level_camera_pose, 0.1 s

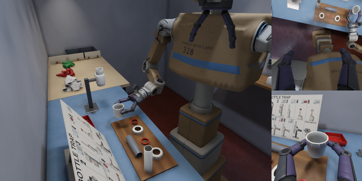R -102 489 737, -75 17 -64, -65 0 76, 50, tips 0 -33 146, 0 33 146. L 251 121 588, 0 100 0, -62 0 79, 126, tips 0 75 146, 0 -74 147. Base. Camera 592, -1 46 89, 100 3 0
R474622434425517436435500576050t500500500i500500500 L563530397500600500438500579126t500500500i500500500 B500500500

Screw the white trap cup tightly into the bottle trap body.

R475614440415517450449500586036t500525492i500463487
